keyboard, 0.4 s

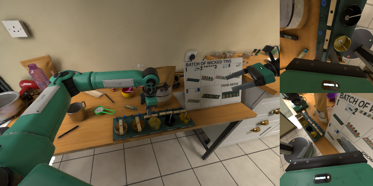R 448 284 443, -72 64 27, 35 0 94, 100. L 45 442 403, 0 100 0, 20 0 -98, 24. Base. Head 18 38. Camera 517, 0 62 79, 100 0 0

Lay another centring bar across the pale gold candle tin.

L> f4
